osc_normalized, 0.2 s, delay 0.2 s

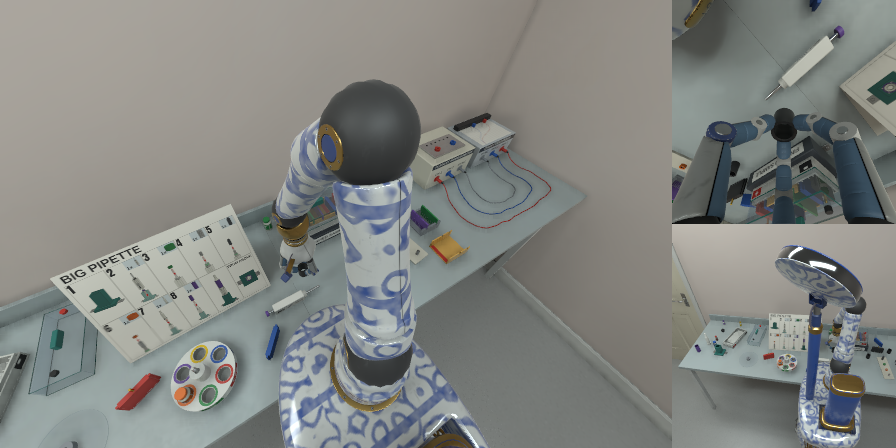R 366 6 941, 1 -1 -100, 96 30 1, 24, tips 0 -20 146, 17 10 145, -18 10 146. Base. Camera 5 112 1598, 53 -32 -78, -52 -86 0

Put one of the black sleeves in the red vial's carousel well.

[-0.111, 0.276, 0.000, 0.001, -0.001, 0.096, 0.86, 0.000, 0.000, 0.000, 0.000, 0.000, 0.000, 0.000, 0.000, 0.000, 0.000, 0.000, 0.000]
